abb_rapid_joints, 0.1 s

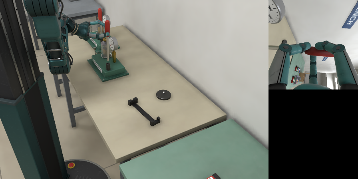R joints -113 13 107 -50 -98 92, 151 423 286, 96 27 -6, 18 -42 89, 21, tips 0 -16 149, 13 7 149, -23 13 152. Torso joints 811. Base. Camera 607 -807 896, -19 77 -60, 97 24 0
MoveAbsJ [-112.7,13.4,106.8,-49.9,-98.0,92.4], vmax, fine, tool0;
g_MoveTo 21.4;
Set_thumb [0.0,-16.4,149.0];
Set_index [12.5,7.2,148.6];
Set_middle [-22.6,13.0,151.5];
Set_torso [811.0];
Set_base [0.0,0.0,0.0];

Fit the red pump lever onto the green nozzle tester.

MoveAbsJ [-113.9,13.8,101.5,-51.2,-95.6,94.3], vmax, fine, tool0;
g_MoveTo 6.2;
Set_thumb [-2.0,-5.4,143.0];
Set_index [-3.5,10.2,142.7];
Set_middle [10.4,-6.9,127.3];
Set_base [0.1,0.0,0.0];
